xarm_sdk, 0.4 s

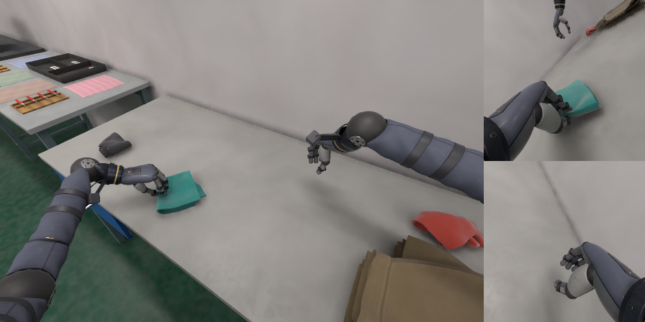R 602 -227 953, 0 0 -100, 99 14 0, 32, tips 15 24 124, 21 70 125, 4 70 125, -13 71 122, -28 73 109. L 594 270 834, 11 -36 -93, -29 88 -38, 4, tips 13 -32 125, 22 -50 126, 3 -51 126, -13 -48 122, -28 -48 110. Base. Head 0 42. Camera 134 0 1389, 74 0 -67, 0 -100 0
right.set_servo_cartesian([602.0, -226.9, 952.8, -179.9, -0.1, 98.2])
right.set_gripper_position(281)
right.move_thumb(15.0, 23.5, 124.0)
right.move_index(20.9, 70.4, 125.4)
right.move_middle(4.1, 70.1, 125.4)
right.move_ring(-12.6, 70.8, 121.6)
right.move_little(-27.6, 72.6, 109.0)
left.set_servo_cartesian([594.1, 269.9, 833.6, -157.8, -0.2, -162.1])
left.set_gripper_position(35)
left.move_thumb(13.5, -31.5, 124.7)
left.move_index(22.4, -50.2, 125.6)
left.move_middle(3.4, -50.9, 126.5)
left.move_ring(-12.5, -47.7, 122.1)
left.move_little(-28.0, -48.4, 109.5)
base.move(0.0, 0.0, 0.0)
head.move(0.0, 41.9)

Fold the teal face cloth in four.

right.set_servo_cartesian([602.0, -227.1, 952.8, -179.9, -0.1, 98.2])
right.set_gripper_position(282)
right.move_thumb(15.1, 23.7, 124.2)
right.move_index(21.1, 69.7, 125.3)
right.move_middle(4.1, 69.8, 125.6)
right.move_ring(-12.5, 70.4, 121.6)
right.move_little(-27.5, 71.9, 109.0)
left.set_servo_cartesian([593.5, 271.5, 833.2, -158.2, -0.1, -162.1])
left.set_gripper_position(0)
left.move_thumb(16.8, -49.2, 119.3)
left.move_index(20.1, -41.8, 122.1)
left.move_middle(4.4, -47.1, 123.4)
left.move_ring(-13.0, -50.4, 122.4)
left.move_little(-28.4, -51.9, 110.0)
